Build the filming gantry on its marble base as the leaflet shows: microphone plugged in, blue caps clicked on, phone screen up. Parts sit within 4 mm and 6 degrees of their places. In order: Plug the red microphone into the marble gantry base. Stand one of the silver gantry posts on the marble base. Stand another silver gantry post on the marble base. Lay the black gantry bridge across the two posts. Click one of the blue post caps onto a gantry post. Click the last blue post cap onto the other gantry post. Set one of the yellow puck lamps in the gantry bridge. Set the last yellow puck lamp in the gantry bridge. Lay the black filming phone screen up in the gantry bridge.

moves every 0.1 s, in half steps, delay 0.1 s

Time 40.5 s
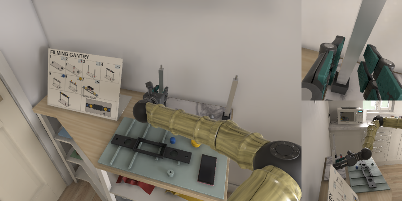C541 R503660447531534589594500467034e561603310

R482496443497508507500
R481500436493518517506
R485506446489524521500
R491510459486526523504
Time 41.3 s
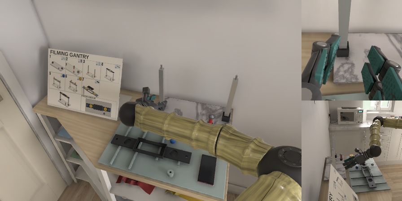C541 R498661427542551575581516444047e563604308

R492510467486530524500
R492510467488528525503
R493508465488528525500
R491508464486528524504
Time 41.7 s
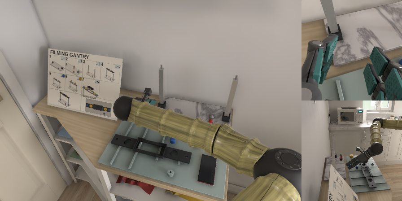C541 R496663420545566561564524427055e562608309

R490508466486528524500
R490510466488528525503
R493510465488528525500
R493508465486528524503
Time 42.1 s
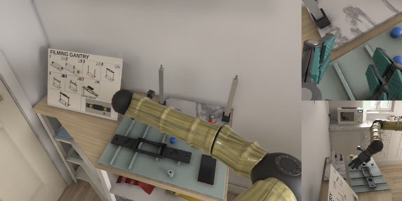C541 R494665412542579545542527413062e562612309

R490508466486528524500
R490510466486528524504
R492508467488528525500e504536491
R493508465488528525503
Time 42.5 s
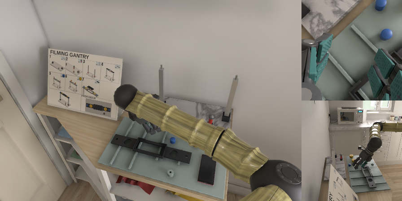C541 R492667405534589529519524405069e562618308

R492508467486528524500
R492508467486528524504
R490508466488528525500e514502482
R491508464488528525500e516490481
